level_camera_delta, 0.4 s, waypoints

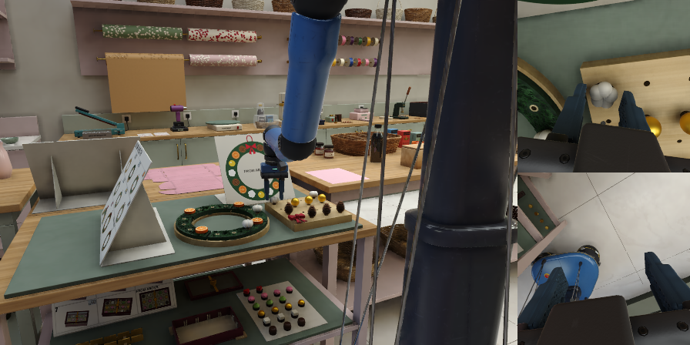R 710 255 1302, 0 100 0, 100 0 9, 94. L 51 396 1249, 0 100 0, 100 0 8, 41. Base. Camera 466, 0 24 97, 100 1 0

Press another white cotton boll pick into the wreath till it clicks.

R500500500 L499516500500500500500 B500500500
